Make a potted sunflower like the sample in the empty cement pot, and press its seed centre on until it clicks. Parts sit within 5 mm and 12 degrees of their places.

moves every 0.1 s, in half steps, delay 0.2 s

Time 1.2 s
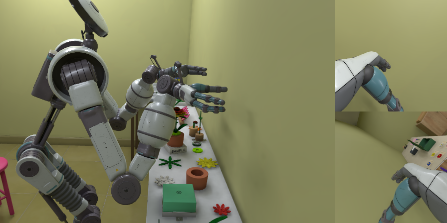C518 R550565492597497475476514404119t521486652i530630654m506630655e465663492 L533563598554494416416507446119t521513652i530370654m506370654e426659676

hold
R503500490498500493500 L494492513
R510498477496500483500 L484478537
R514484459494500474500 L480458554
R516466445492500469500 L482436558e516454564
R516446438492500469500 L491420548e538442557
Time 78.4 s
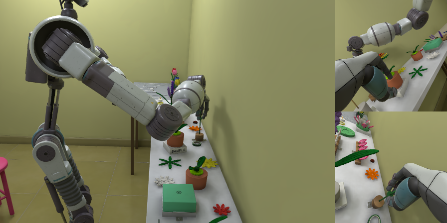C518 R552634639500600500557500582014t522541653i534575654m509575654e500599510 L482639617546584470430555545016t521467653i523417655m509446593e381568736

R498458496t499497501i500502501m500501501
R500464497500502500500t499500501i500499501m501498501
R501482498t500503501i500497501m501496501
Ri500495500m500495500
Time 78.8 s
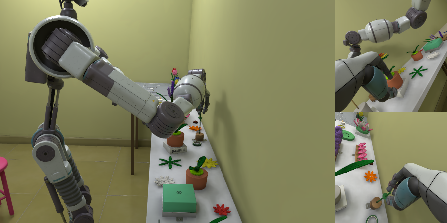C518 R552625638500600500557500582011t522541653i533575654m509573654e502596510 L482639616546584470430555545016t521467653i523417655m509446593e381568736

Rt500505500i500494500m500494500
R500500500t500505500i500494500 L500500500
Rt500505500i500494500
Rt500505500
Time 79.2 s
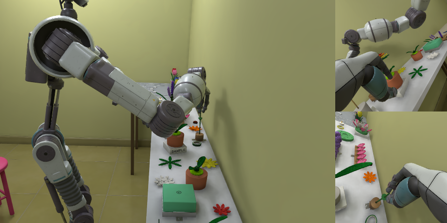C518 R552624638500600500558500581003t522545653i533570655m509568655e502595510 L482639617546584470430555545016t521467653i523417655m509446593e381568736

Rt500503499i500497499m500498499
Rt500499499i500501499m500501499
Rt500488500i502513501m500512500
Rt500479501i502527502m501523501
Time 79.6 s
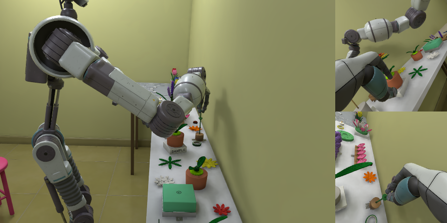C518 R552624638500600500558500581000t522550653i534564655m509565655e502595510 L482639617546584470430555545016t521467653i523417655m509446593e381568736

Rt500474500i501525500m500526500
Ri499518499m500519500
hold
hold
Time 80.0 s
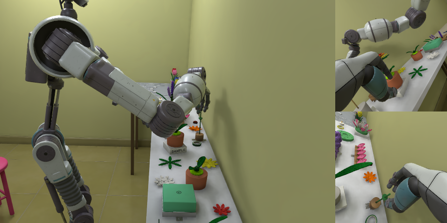C518 R552625638500600500558500581040t522528654i535589655m510588655e502595510 L482639617546584470430555545016t521467653i523417655m509446593e381568736

hold
hold
hold
R502508504
R504522511500498500500
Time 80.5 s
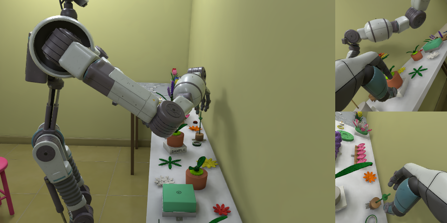C518 R552625638500600500558500581052t522521653i534595655m510594655e502595510 L482639617546584470430555545016t521467653i523417655m509446593e381568736

R505532512
R504532511
R500528506
R502526501
